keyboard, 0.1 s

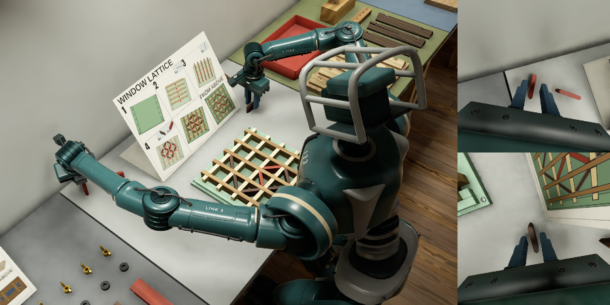R 67 1132 1269, 0 100 0, -73 0 68, 26. L -457 1100 911, -18 90 40, 91 0 41, 26. Base. Camera 1161, -1 74 67, 100 1 0

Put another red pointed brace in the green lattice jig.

R> f1
